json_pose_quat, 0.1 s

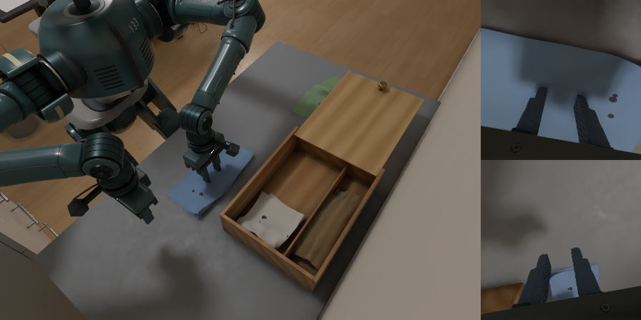R 440 -262 127, 0 0 -100, -100 -2 0, 28. L 431 -44 14, 5 1 -100, 3 -100 0, 36. Base. Camera 833 -355 739, -40 43 -80, 79 62 -6
{"right": {"position": [0.440, -0.262, 0.127], "rotation": [0.001, 0.715, -0.699, -0.001], "gripper": 0.028}, "left": {"position": [0.431, -0.044, 0.014], "rotation": [0.003, -1.000, -0.015, -0.026], "gripper": 0.036}, "base": [0.000, 0.000, 0.000]}

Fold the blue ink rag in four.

{"right": {"position": [0.440, -0.262, 0.126]}, "left": {"position": [0.431, -0.043, 0.011]}}
